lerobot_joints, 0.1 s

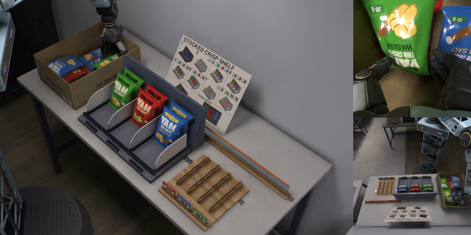R joints -53 85 3 64 -19 38 -56, 539 588 41, 8 -16 -98, -57 80 -18, 99, tips 0 -62 176, 30 59 178, 0 60 178, -30 59 178. Torso joints 872. Base. Camera 553 -1256 1472, 11 69 -72, 99 -16 0
{"j1.pos": -52.7, "j2.pos": 84.6, "j3.pos": 2.6, "j4.pos": 63.5, "j5.pos": -19.3, "j6.pos": 38.4, "j7.pos": -56.3, "grip.pos": 65, "thumb_x.pos": 0.0, "thumb_y.pos": -62.0, "thumb_z.pos": 176.0, "index_x.pos": 30.3, "index_y.pos": 59.4, "index_z.pos": 178.0, "middle_x.pos": 0.0, "middle_y.pos": 59.9, "middle_z.pos": 178.0, "ring_x.pos": -30.3, "ring_y.pos": 59.4, "ring_z.pos": 178.0, "t1.pos": 871.7, "forward.pos": 0.0, "left.pos": 0.0, "turn_left.pos": 0.0}

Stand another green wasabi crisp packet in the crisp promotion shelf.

{"j1.pos": -53.5, "j2.pos": 85.0, "j3.pos": 2.8, "j4.pos": 62.6, "j5.pos": -19.1, "j6.pos": 39.0, "j7.pos": -55.7, "grip.pos": 64, "thumb_x.pos": 0.0, "thumb_y.pos": -61.7, "thumb_z.pos": 176.0, "index_x.pos": 30.3, "index_y.pos": 59.0, "index_z.pos": 178.0, "middle_x.pos": 0.0, "middle_y.pos": 59.8, "middle_z.pos": 178.0, "ring_x.pos": -30.3, "ring_y.pos": 59.0, "ring_z.pos": 178.0, "t1.pos": 871.7, "forward.pos": -0.2, "left.pos": 0.0, "turn_left.pos": 0.0}
